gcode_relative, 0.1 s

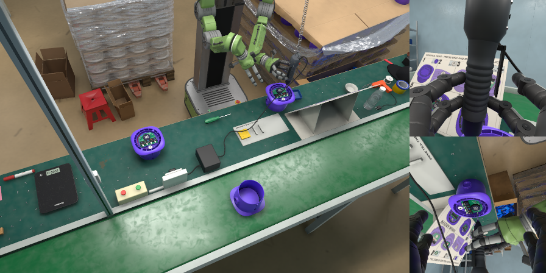R 492 -79 255, 15 58 -80, -97 24 0, 126, tips 18 -74 147, 18 74 147, -18 74 147, -18 -74 147. L 538 119 225, 91 37 16, 37 -93 5, 60, tips 19 53 148, 18 -23 146, -18 -25 146, -18 19 146. Base. Camera 1423 -847 1400, -47 27 -84, 38 92 8

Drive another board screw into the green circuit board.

T2 G91 G1 X-0.1 Y1.5 Z-0.9 A0.0 B0.0 C0.0 S45.4
